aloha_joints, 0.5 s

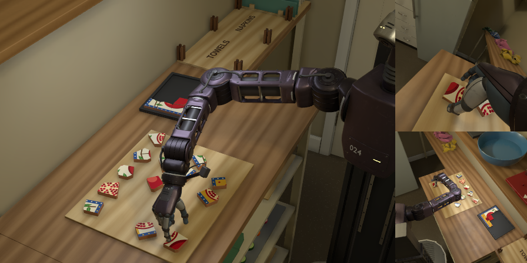R joints 69 67 -80 93 85 -41 21, 538 -271 56, -5 29 -96, 99 16 0, 41, tips 12 2 104, 12 76 105, 6 36 62, -8 34 55, -18 33 50. Torso joints 655. Base. Camera 1231 468 1138, -57 -55 -60, -70 72 1
[1.210, 1.167, -1.401, 1.627, 1.487, -0.719, 0.363, 0.51, 0.012, 0.002, 0.104, 0.012, 0.076, 0.105, 0.006, 0.036, 0.062, -0.008, 0.034, 0.055, -0.018, 0.033, 0.050, 0.655, 0.000, 0.000, 0.000]

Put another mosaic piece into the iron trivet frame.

[1.211, 1.159, -1.402, 1.619, 1.488, -0.721, 0.362, 0.51, 0.012, 0.003, 0.104, 0.012, 0.076, 0.105, 0.006, 0.037, 0.062, -0.009, 0.034, 0.055, -0.018, 0.033, 0.050, 0.655, -0.001, 0.000, 0.000]
